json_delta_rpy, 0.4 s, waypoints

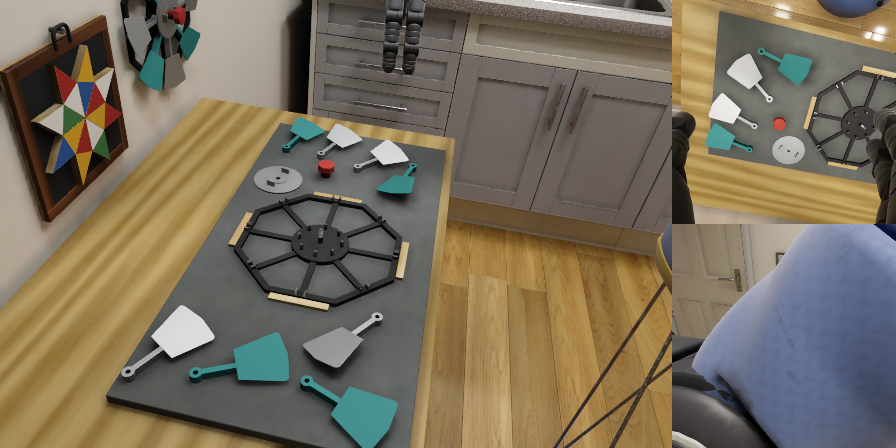R 580 -380 292, 0 0 -100, 0 100 0, 152, tips 0 -92 177, 15 90 178, -15 90 178. Base. Camera 647 532 609, 1 -79 -61, -100 -6 7

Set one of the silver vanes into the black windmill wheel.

{"arm": {"position": {"x": -0.1, "y": -1.0, "z": -0.4}, "thumb": {"thumb_x": 0.0, "thumb_y": 0.1, "thumb_z": 0.0}}, "base": {"forward": -21.9, "left": 77.3, "turn_left": 12.8}}
